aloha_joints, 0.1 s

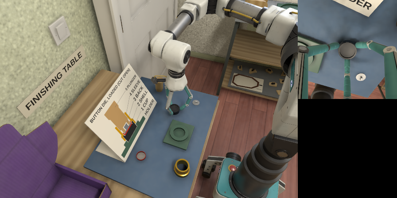R joints 99 27 -95 109 -89 85 -1, 427 4 32, 0 0 -100, -12 -99 0, 43, tips 0 -28 200, 25 14 200, -24 13 200. Torso joints 272. Camera 244 559 772, 31 -57 -76, -91 -42 -6
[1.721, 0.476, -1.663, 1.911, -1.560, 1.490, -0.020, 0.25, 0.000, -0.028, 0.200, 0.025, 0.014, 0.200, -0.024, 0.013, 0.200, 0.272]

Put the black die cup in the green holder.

[1.720, 0.476, -1.662, 1.911, -1.560, 1.490, -0.020, 0.15, 0.000, -0.012, 0.196, 0.006, 0.004, 0.194, -0.007, 0.004, 0.194, 0.272]
